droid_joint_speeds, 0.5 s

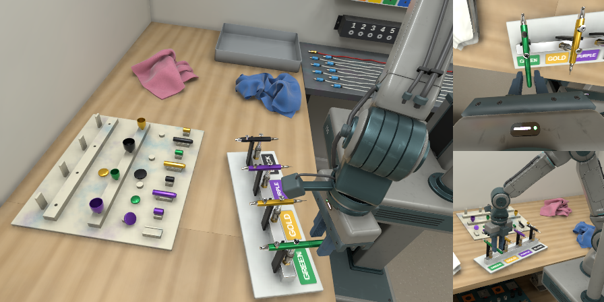R joints -40 22 25 114 -12 47 57, 274 388 910, 0 0 -100, 26 -96 0, 24. Torso joints 453. Base. Camera 441 654 1341, 3 -72 -70, -99 -13 9

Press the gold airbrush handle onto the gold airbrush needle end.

[0.03, -0.04, 0.01, 0.00, 0.02, 0.04, -0.03, 0.79, 0.000, 0.000, 0.000, 0.002]
